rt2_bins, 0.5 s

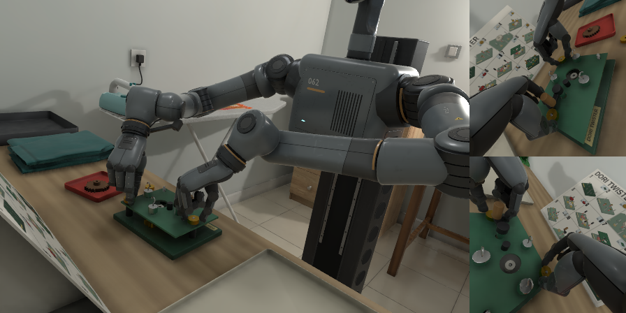R 605 -160 66, -1 2 -100, 75 66 0, 11, tips 15 27 124, 25 64 125, 6 45 64, -14 42 57. L 532 -13 68, 0 1 -100, -89 45 0, 12, tips 17 -27 123, 25 -65 125, 6 -45 63, -14 -43 56. Camera 917 500 426, -65 -69 -32, -75 65 13

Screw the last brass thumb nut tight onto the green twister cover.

0 135 99 172 125 125 169 197 129 123 128 129 135 128 128 127 135 128 127 134 156 147 178 128 128 128 209 129 131 128 129 125 128 128 129 135 128 130 134
